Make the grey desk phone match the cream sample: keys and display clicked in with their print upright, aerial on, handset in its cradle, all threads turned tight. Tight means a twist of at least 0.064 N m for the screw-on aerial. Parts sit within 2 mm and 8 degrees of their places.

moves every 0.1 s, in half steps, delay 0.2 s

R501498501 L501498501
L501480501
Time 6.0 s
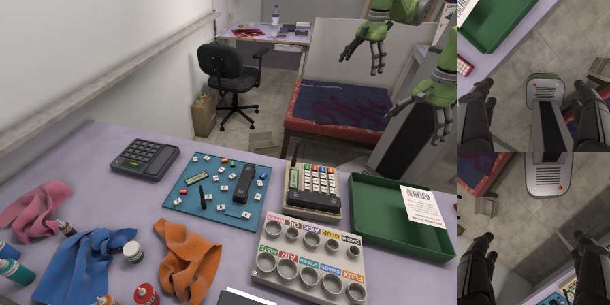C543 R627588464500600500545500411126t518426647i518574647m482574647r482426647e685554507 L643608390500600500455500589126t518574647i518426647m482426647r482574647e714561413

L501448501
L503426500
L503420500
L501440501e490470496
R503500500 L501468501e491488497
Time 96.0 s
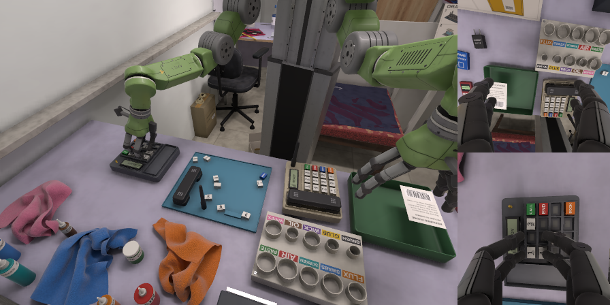C543 R422630396472596499531510595028t518478647i518522647m482523646r482478646e491567454 L583592316500600500403500523126t518574647i518426647m482426647r482574647e585552390

hold
Rm500500504
R501518501
R510484498499506501500m500500505
R524448492500514500500
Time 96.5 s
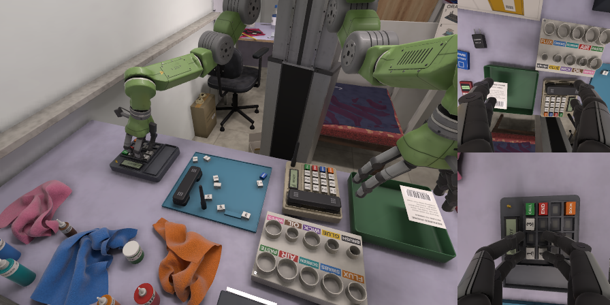C543 R422631396473596499531510595028t518478647i518522647m482522644r482478646e490566454 L584592316500600499403500523126t518574647i518426647m482426647r482574647e585552390

R559434479501536501500e517476491 Le500502500
R597444468503560500500m500499499
R623470463504572498500
R629486460504576496500m500500498
R629500457504576496500
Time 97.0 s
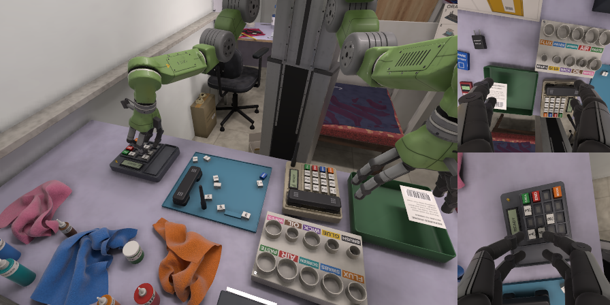C543 R430622393474596504546509588028t518478647i518522647m482522649r482478646e493563452 L583592315500600500403500523126t518574647i518426647m482426647r482574647e585552390

R626510457504576496500
R625518458503576494500
R623526460501576493500
R618540463500574492500
R608552467500572492500
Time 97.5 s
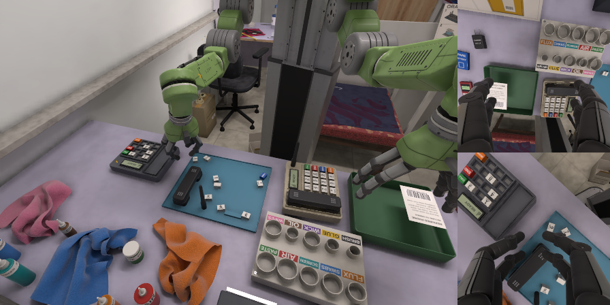C543 R466622382486596523593505536028t518478647i518522647m482522646r482478646e498562441 L583592316500600500403500523126t518574647i518426647m482426647r482574647e585552390

R576558478500554494500
R541552489498534496500
R516532498497516497500
R504512501
R500502503499502499500
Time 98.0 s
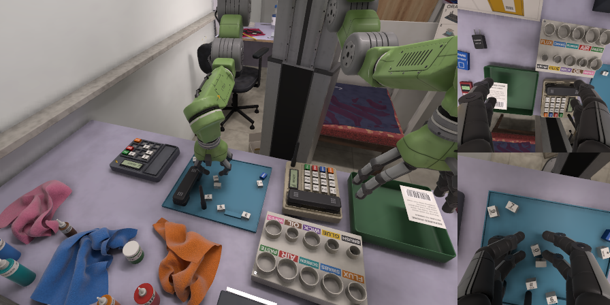C543 R488634375503596526599501486028t518478647i518522647m482522646r482478646e501566434 L583592316500600500403500523126t518574647i518426647m482426647r482574647e585552390

hold
R500500503t500503500i500497500m500497500r500503500
R500510503t500505500i500495500m500495500r500505500
R499522504t500505500i500495500
R499518504t500505500i500495500m500495500r500505500
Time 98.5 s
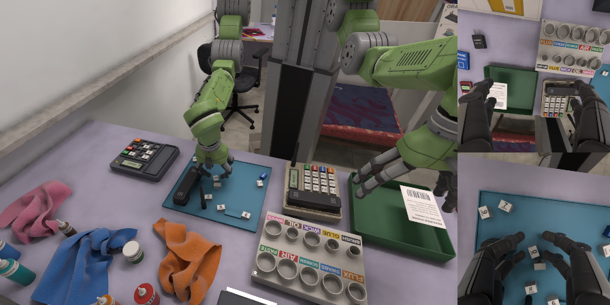C543 R489636375505597525598500483027t518479647i518522647m482522646r482478646e501567434 L583592316500600500403500523126t518574647i518426647m482426647r482574647e585552390

R500506503500500500500t500505500i500495500m500495500r500505500
Rt500505500i500495500m500495500r500505500
Rt500505500i500495500m500495500r500505500
Rt500505500i500495500m500500499r500500499
Rt500505500i500495500m500500499r500500499
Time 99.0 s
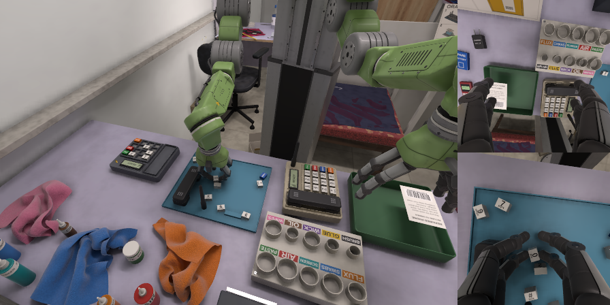C543 R489639375505597526598500483011t518487647i518514647m482515647r482484647e501567434 L583592316500600500403500523126t518574647i518426647m482426647r482574647e585552390

Rt500505500i500494500
Rt500504500i500494500
Rt500503498i500496497m500495498r500506498
Ri500496497m500494498
hold
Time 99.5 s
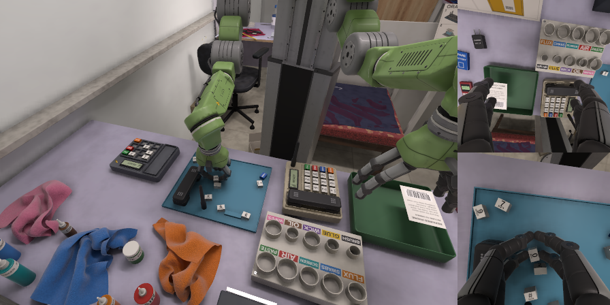C543 R489639375505597526599500483000t518494647i518507648m482515647r482484647e501567434 L583592316500600500403500523126t518574647i518426647m482426647r482574647e585552390

hold
hold
hold
R499492501
R497480503
R494454506500504500500
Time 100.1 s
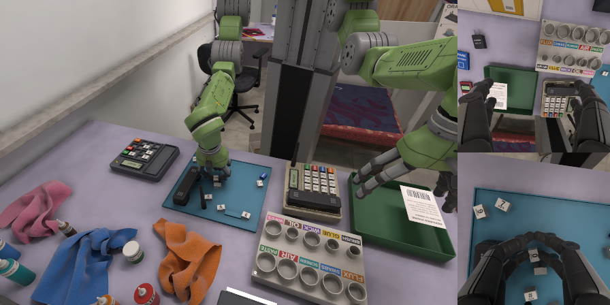C543 R489639375505597526599500483000t518494646i518507646m482514646r482485646e501567434 L583592316500600500403500523126t518574647i518426647m482426647r482574647e585552390

R488430510500512500500
R464416524500540500500
R439416538500568500500
R417432553501584499500
R404450561501588499500
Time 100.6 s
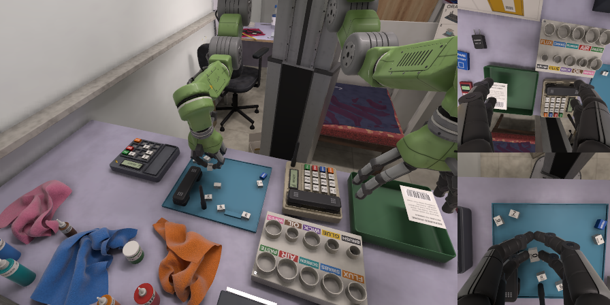C543 R484624377509597524594500465000t518494646i518507646m482514646r482485646e499565437 L583592316500600500403500523126t518574647i518426647m482426647r482574647e585552390

R397468565503588500500
R394480568503588500500
R394492568503586500500
R394500568501586501500
R396512566501586501500
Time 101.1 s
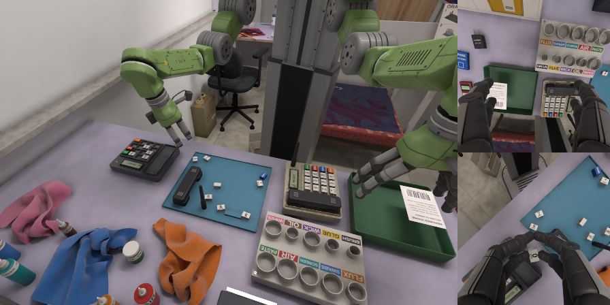C543 R459614392524597511543499410000t518494646i518507646m482514646r482485646e490564447 L583592316500600500403500523126t518574647i518426647m482426647r482574647e585552390

R399524566500586500500
R407544561501584501500
R421560552501580501500
R451566534501558501500
R479556516500532503500
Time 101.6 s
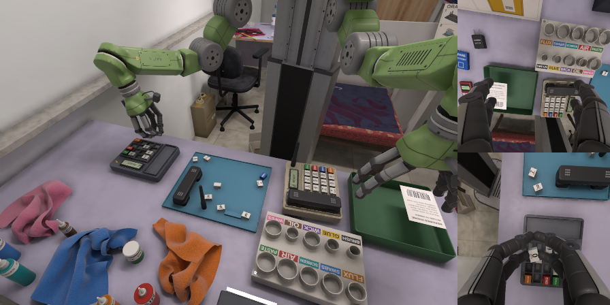C543 R434621407525596492469500405000t518494646i518507646m482514646r482485646e481572455 L583592316500600500403500523126t518574647i518426647m482426647r482574647e585552390

R496534504500512503500
hold
hold
hold
R501500501
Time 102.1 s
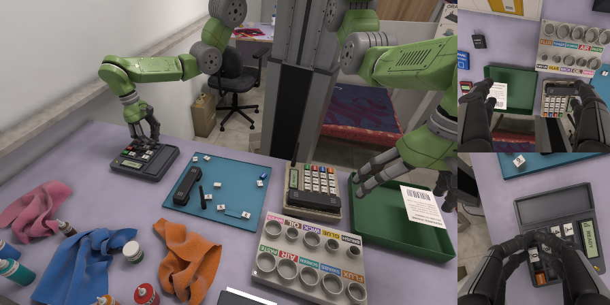C543 R429630410523597487449500414000t518494646i518507646m482514646r482485646e481576458 L583592316500600500403500523126t518574647i518426647m482426647r482574647e585552390

hold
R503500500
R504498498500498500500
hold
hold
R500500500
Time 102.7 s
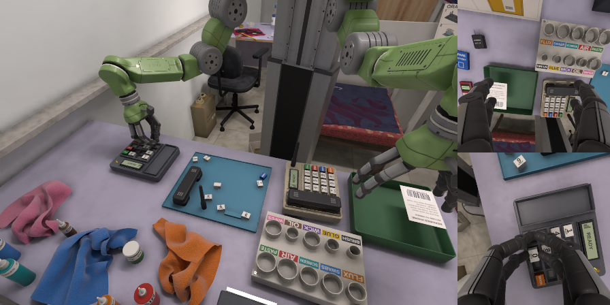C543 R429631410523597487450500413000t518494646i518507646m482514646r482485646e481576458 L583592316500600500403500523126t518574647i518426647m482426647r482574647e585552390

hold
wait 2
R501502501t500502499m500496499
R501504501t500498500i500501499m500498499r500502499
Rt500490500i500509500m500503500r500497500
Rt500486501i500514501m500507501r500494501
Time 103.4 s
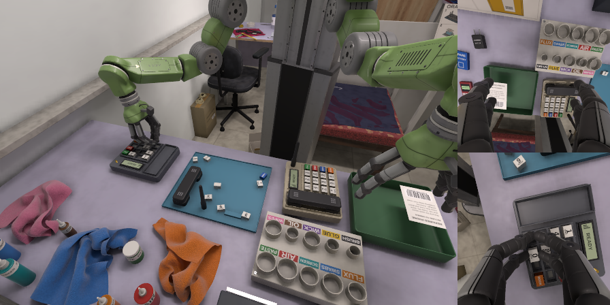C543 R429631410523597487450500413000t518494646i518507646m482514646r482485646e481576457 L583592316500600500403500523126t518574647i518426647m482426647r482574647e585552390

R500492503t500488500m500508501r500494500
R501486501t500493500m500509501r500496500
R501488501m500507501
Rm500501500
hold
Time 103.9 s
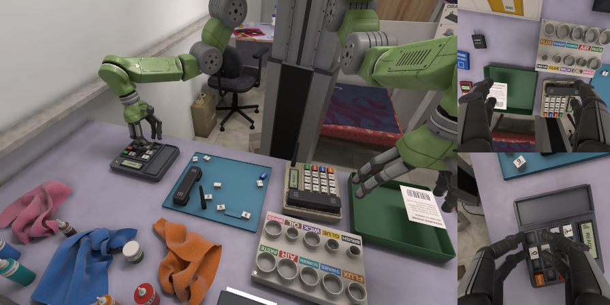C543 R429630410522597487450500413025t518479646i518520647m482521646r482479646e481576458 L583592316500600500403500523126t518574647i518426647m482426647r482574647e585552390

hold
R494498489489504506500
R490496479482506510500
R493500485483504509500
R497504494493502504500
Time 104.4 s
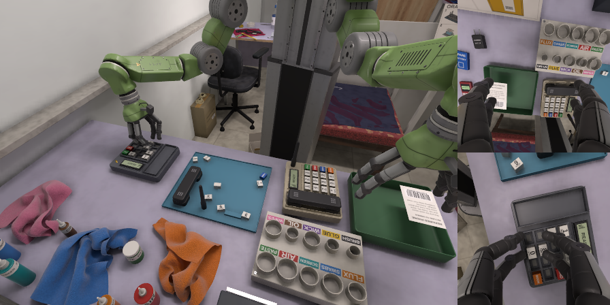C543 R428629408520596483449495414027t518478646i518521647m482522646r482478647e481576458 L583592316500600500403500523126t518574647i518426647m482426647r482574647e585552390

R501520501
R501530501
R501528501
R500524500r500500503
hold
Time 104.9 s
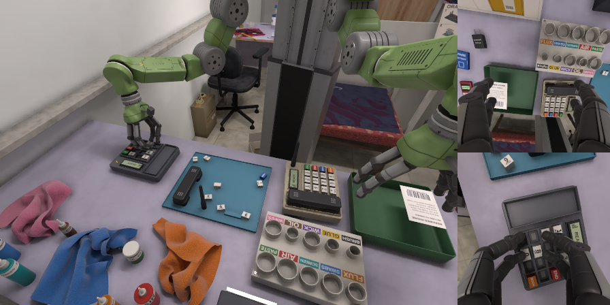C543 R428631406516596478447490416027t518478646i518521647m482522646r482479644e483577459 L584592316500600499403500523126t518574647i518426647m482426647r482574647e585552390

Rr500499505
R500516500t500497500i500503499m500502500r500495505
R507484496497492497500i500503500r500495506
R519450488499482499500i500503500m500502500r500494505
R546436469500456503500
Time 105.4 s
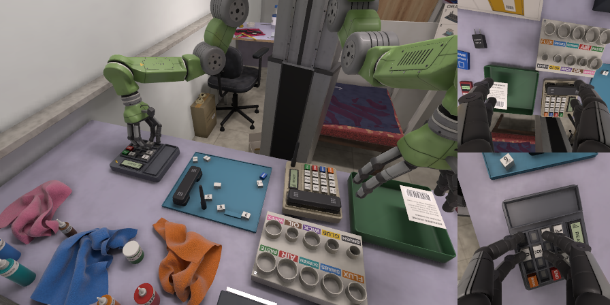C543 R428631407516597479447491415030t518477646i518522646m482523647r482479645e483577459 L584592316500600499403500523126t518574647i518426647m482426647r482574647e585552390

R578446453502430504500r500500498
R599466442504414504500r500502498
R603482438506412506500
R602494436504412507500
R602504436502412507500
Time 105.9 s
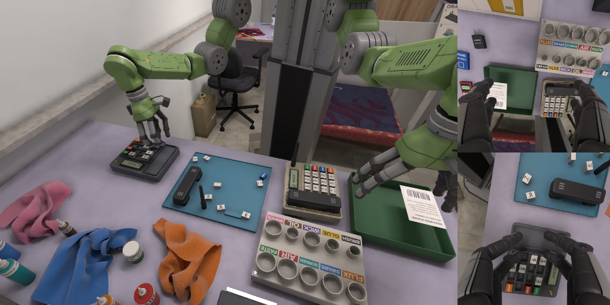C543 R444620396521597492496492400033t518475646i518524647m482524647r482475647e485575454 L583592316500600500403500523126t518574647i518426647m482426647r482574647e585552390

R600508438499412507500
R602512439499412507500
R600518441499412507500
R599526442496414507500
R593540445494414506500
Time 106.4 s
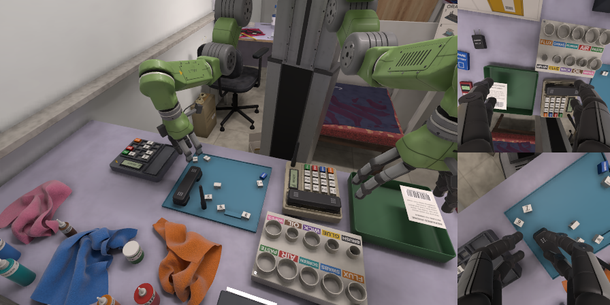C543 R470622380513599508568497427033t518475646i518524647m482524647r482475647e493572445 L583592316500600500403500523126t518574647i518426647m482426647r482574647e585552390

R584550450493418504500
R559554467493438504500
R531550485494464503500
R508532497497486500500
R500510500496496499500
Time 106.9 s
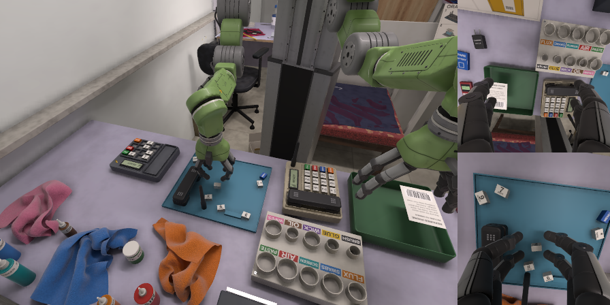C543 R489632369502599510598500482033t518475646i518524647m482524647r482475647e502572438 L583592315500600500403500523126t518574647i518426647m482426647r482574647e585552390

R499498501
hold
R500502503t500502500i500497500m500497500r500504499
R500514503500502500500t500504500i500495500m500495500r500506499
R497526503500504500500t500504500i500495500r500506500
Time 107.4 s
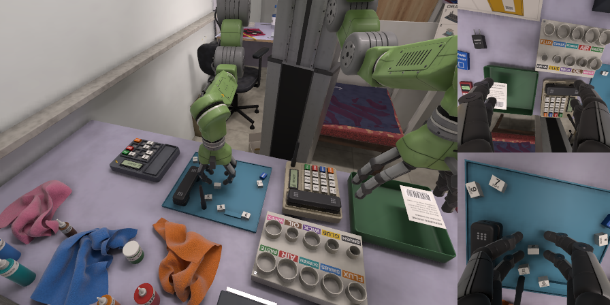C543 R490636368501600508599500489033t518475646i518524647m482524647r482475647e502573439 L583592316500600500403500523126t518574647i518426647m482426647r482574647e585552390

R497520503t500504500i500495500m500495500r500505500
R499508504500502500500t500504500i500495500m500495500r500505500
Rt500504500i500495500m500495500r500505500
Rt500504500i500495500m500500499r500501500
Rt500504501i500495500m500500499
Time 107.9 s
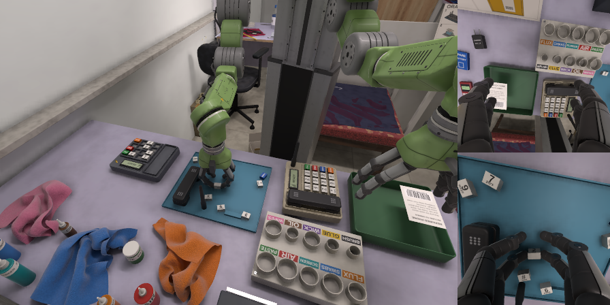C543 R490640368501600509599500487019t518482646i518517647m482518647r482483647e502574439 L583592316500600500403500523126t518574647i518426647m482426647r482574647e585552390

Rt500504501i500495500
Rt500505500i500495500m500500501r500500499
Rt500506500i500495500m500500501
Rt500506500i500495500m500499500
Rt500506500i500495500m500500499
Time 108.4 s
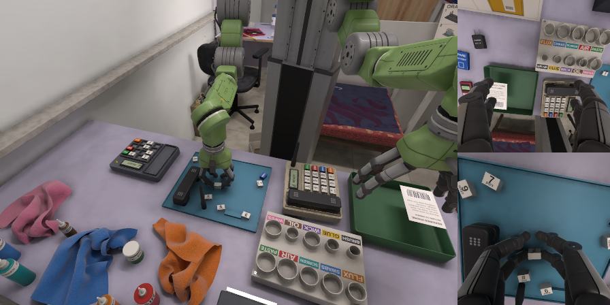C543 R490640368501600509599500487005t518489647i518510647m482519647r482482647e502574439 L583592316500600500403500523126t518574647i518426647m482426647r482574647e585552390

Rt500502499i500497499m500495499r500503500
Rt500504497i500493496m500490497r500508498
Rt500502498i500496497m500493498r500505498
hold
R499492501
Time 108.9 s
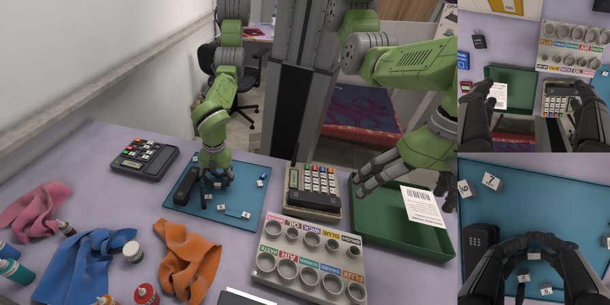C543 R490640368501600509599500487000t518493646i518506646m482517647r482483647e502574439 L583592316500600500403500523126t518574647i518426647m482426647r482574647e585552390

R500484503500498500500r500505499
R501478501503486500500
R501478501503470500500
R501480499506448500500
R500484500510430501500
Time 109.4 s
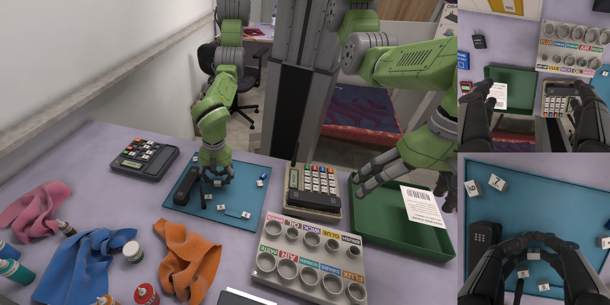C543 R490637368501600510600500493000t518493646i518506646m482517646r482482647e502573439 L583592316500600500403500523126t518574647i518426647m482426647r482574647e585552390

R501486499511420503500
R503488500510418504500
R503488500509418505500
R503486500507420507500
R501486499507420507500
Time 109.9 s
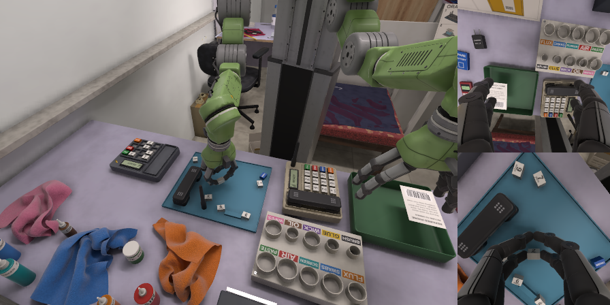C543 R490633367490598515584500554000t518493646i518506646m482517646r482482647e504570435 L583592315500600500403500523126t518574647i518426647m482426647r482574647e585552390

R503488500506420508500
R503488497503418508500
R504490498503418508500
R503490497502420510500
R503490497500420511500
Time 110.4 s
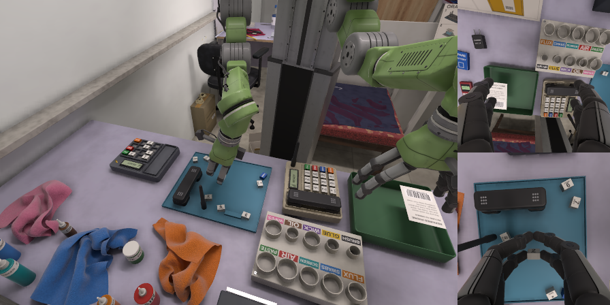C543 R491630366475596507528500596000t518493646i518506646m482517646r482482647e508570438 L583592316500600500403500523126t518574647i518426647m482426647r482574647e585552390

R503492497499420510500
R504492496497418509500
R501494496495418509500
R501494496493422510500
R500496497493434507500
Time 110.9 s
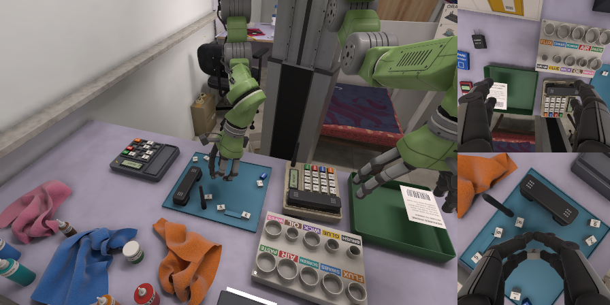C543 R492628364469594486458500591000t518493646i518506646m482517646r482482647e509573449 L583592316500600500403500523126t518574647i518426647m482426647r482574647e585552390

R501496499492448509500
R503500503477470522500
R507504510457488537500
R510510515446498542500
R509514517443500545500
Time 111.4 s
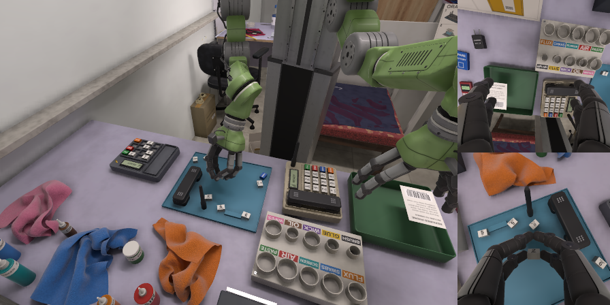C543 R492628362467586461422499563000t518493646i518506646m482517646r482482647e509576462 L583592315500600500403500523126t518574647i518426647m482426647r482574647e585552390

R509524514446500542500
R509530511451500537500
R507534507465498525500
R506532506479498516500
R503528506490500507500
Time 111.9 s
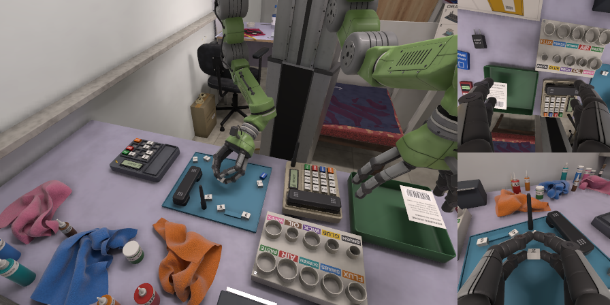C543 R493631364444545431422500563000t518493646i518506646m482517646r482482647e507581478 L583592316500600500403500523126t518574647i518426647m482426647r482574647e585552389

R502520504
R500510503
hold
hold
hold
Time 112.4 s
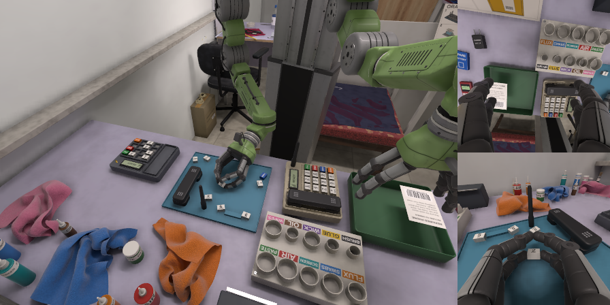C543 R494637365442538428422500562000t518493646i518506646m482517646r482482647e507582477 L583592316500600500403500523126t518574647i518426647m482426647r482574647e585552390

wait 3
Rt500501499i500497499m500496499r500504498
Rt500495500i500504500m500500499r500501499
Rt500487501i500514501m500505500r500496500
Rt500484500i500518500m500507500r500493500
Rt500488500i500514500m500507500
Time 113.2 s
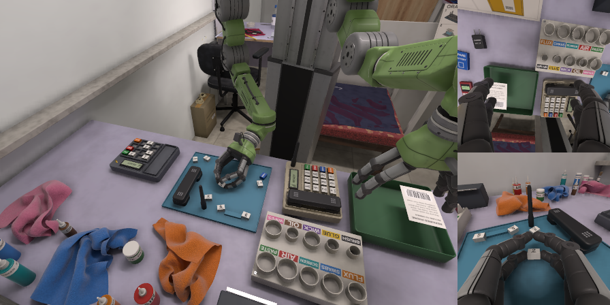C543 R494637365442538428422500562002t518490646i518508646m482518646r482482646e507582477 L583592316500600500403500523126t518574647i518426647m482426647r482574647e585552390

Ri500508500m500504500
hold
hold
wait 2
R499490501501500499500t500503500i500497500m500497500r500503500
R497478500506502494500t500503499i500495499m500495499r500505499
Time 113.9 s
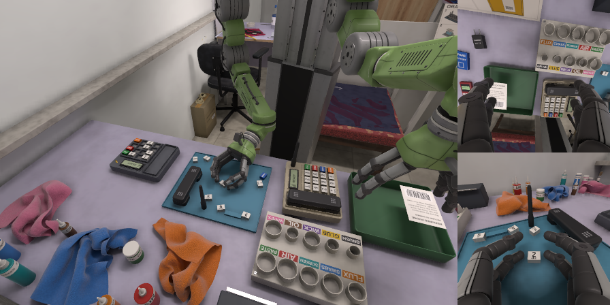C543 R494637365442538428422500562033t518476646i518524646m482525646r482475646e507582477 L583592316500600500403500523126t518574647i518426647m482426647r482574647e585552390

R494464497522508480500t500501500i500499500m500499500r500501500
R491458495541518462500t500501500i500498500m500498500r500502500
R491462489552532448500t500505499i500494498m500494498r500506498
R491474489552548439500t500501500i500499500m500499500r500501500
R491486495544570437500t500503499i500495499m500495499r500505499
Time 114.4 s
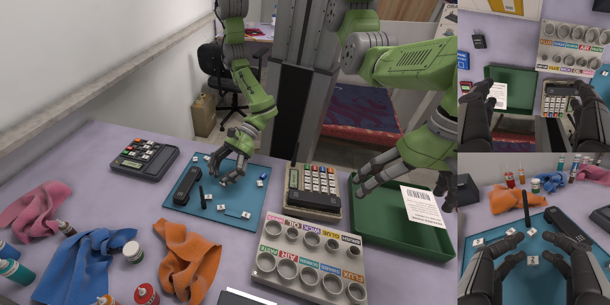C543 R492631364446561442428501569027t518478646i518521646m482521646r482479646e508581476 L583592316500600500403500523126t518574647i518426647m482426647r482574647e585552389

R492496500532590440500t500498501i500503502m500503502r500497502
R492504506518604449500t500498501m500503501r500497501
R492510512509610462500
R495516517501610476500i500502500
R500516517500606489500
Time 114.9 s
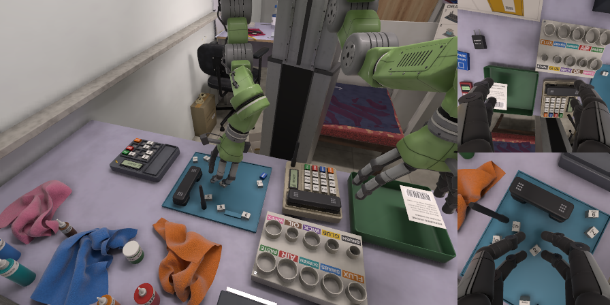C543 R491631365467594496491501600025t518479646i518520647m482521646r482479646e510574447 L583592315500600500403500523126t518574647i518426647m482426647r482574647e585552390

R503518514500590497500
R503516508500568500500
R503512506500538500500
R500504503
hold
